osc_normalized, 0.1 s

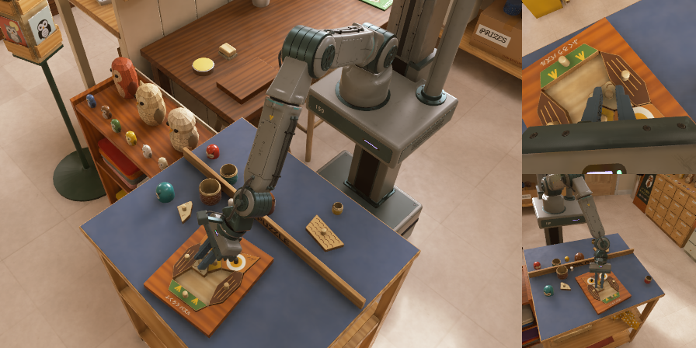R 757 80 40, 57 -22 -79, -37 -93 -1, 19. Camera 1076 624 1144, -43 -45 -78, -73 68 1

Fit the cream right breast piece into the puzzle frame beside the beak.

[0.000, 0.001, 0.060, 0.000, 0.000, 0.000, 0.66]
